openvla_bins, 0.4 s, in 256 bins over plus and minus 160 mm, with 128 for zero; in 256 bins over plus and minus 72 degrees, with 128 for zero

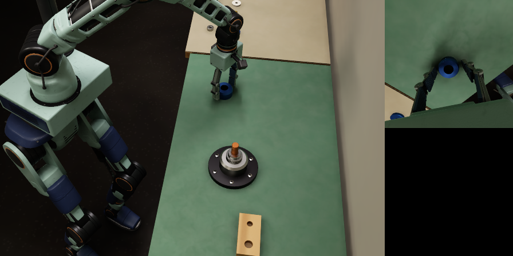R 109 -138 1545, 1 64 77, -66 59 -47, 76. Camera 1138, 0 -63 -77

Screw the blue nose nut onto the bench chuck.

128 130 131 128 128 128 141
